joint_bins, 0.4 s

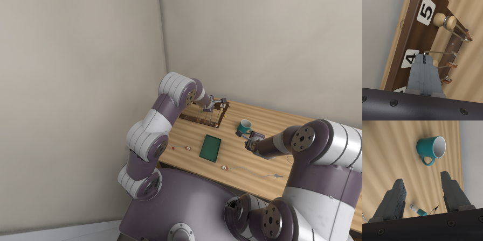R joints 8 -7 54 114 0 -26 90, 454 -247 1017, 69 -10 -72, 71 -10 70, 57. L joints -19 31 17 93 4 -3 109, 605 5 1049, 64 -21 -73, -77 -16 -62, 2. Torso joints 762. Camera 13 22 1630, 57 19 -80, 31 -95 0

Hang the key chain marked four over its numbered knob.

128 128 128 128 128 128 128 153 128 123 130 132 123 126 134 35 128
